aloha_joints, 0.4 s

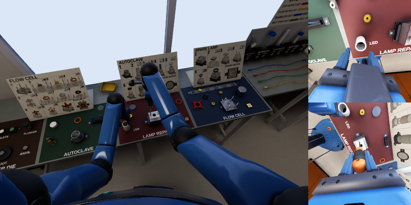R joints -28 38 72 0 -110 113, 575 53 243, 0 0 -100, 100 10 0, 32. L joints -1 11 90 0 -101 -3, 507 211 112, 0 0 -100, -5 -100 0, 56. Torso joints 845. Base. Camera 102 4 910, 57 3 -82, 6 -100 0
[-0.010, 0.196, 1.569, 0.000, -1.763, -0.044, 0.60, -0.497, 0.656, 1.260, 0.000, -1.911, 1.973, 0.34, 0.845, 0.000, 0.000, 0.000]

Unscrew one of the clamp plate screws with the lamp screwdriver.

[-0.010, 0.199, 1.565, 0.000, -1.762, -0.045, 0.60, -0.497, 0.653, 1.242, 0.001, -1.894, 1.324, 0.00, 0.845, 0.000, 0.000, 0.000]
